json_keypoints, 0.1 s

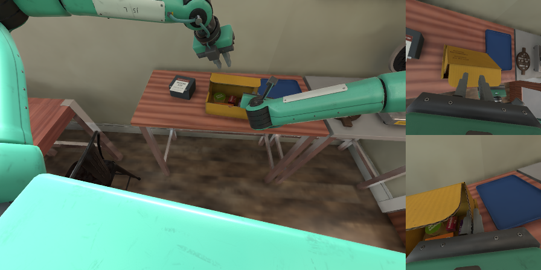R 673 -92 97, 92 -2 -39, -4 -100 -4, 2. L 641 49 237, 41 -35 -84, -8 -93 35, 24. Base. Camera 126 15 532, 57 12 -81, 20 -98 0
{"right": {"points": [562.8, -89.7, 143.3, 673.9, -81.5, 97.5, 673.0, -103.4, 96.6]}, "left": {"points": [592.1, 90.8, 338.3, 639.6, 28.3, 244.9, 642.9, 69.3, 229.5]}, "base": [0.0, 0.0, 0.000]}

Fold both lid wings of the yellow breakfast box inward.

{"right": {"points": [563.2, -89.7, 142.9, 674.2, -82.4, 96.7, 673.3, -102.7, 95.9]}, "left": {"points": [612.2, 50.7, 329.3, 651.0, -16.1, 234.8, 654.2, 24.4, 217.8]}}
